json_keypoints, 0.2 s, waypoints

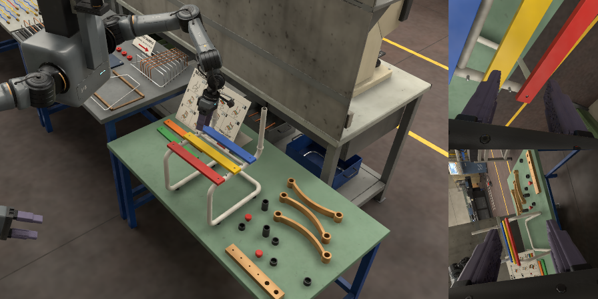R 284 -648 438, 75 50 -43, -28 -34 -90, 56. L 531 91 386, -13 -29 -95, -6 -95 29, 55. Base. Camera 1133 -1313 1593, -25 71 -66, 93 36 3
{"right": {"points": [193.3, -708.4, 489.2, 294.5, -635.5, 472.0, 272.8, -661.4, 403.7]}, "left": {"points": [546.4, 125.6, 499.4, 528.5, 55.8, 396.5, 533.0, 127.0, 374.5]}, "base": [0.0, 0.0, 0.000]}

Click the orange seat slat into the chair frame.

{"right": {"points": [192.9, -708.1, 489.0, 294.1, -635.2, 471.8, 272.4, -661.1, 403.4]}, "left": {"points": [491.6, 136.5, 497.0, 475.0, 56.4, 401.5, 471.1, 125.6, 373.5]}, "base": [-0.1, 0.0, 0.000]}
